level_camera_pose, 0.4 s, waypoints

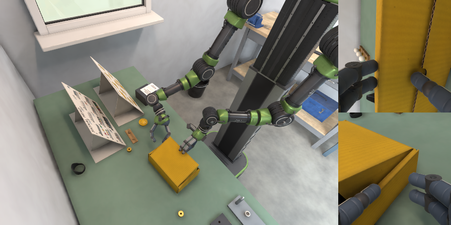R 17 937 582, -9 53 -84, -99 1 11, 34, tips 0 -26 146, 12 25 146, -12 25 146. L 154 915 508, -63 54 -56, 40 84 35, 40, tips 0 29 145, 12 -28 147, -12 -28 147. Base. Camera 1829, 6 76 64, 100 -8 0
R504734395491553416401501511034t500500500i500500500m500500500 L539729377437554444540584535040t500500500i500500500m500500500 B500500500

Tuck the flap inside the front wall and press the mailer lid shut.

R504726412485555418401487509026t500504499i500496500m500496500 L541735379450574455555567549056t500508500i500491500m500492500
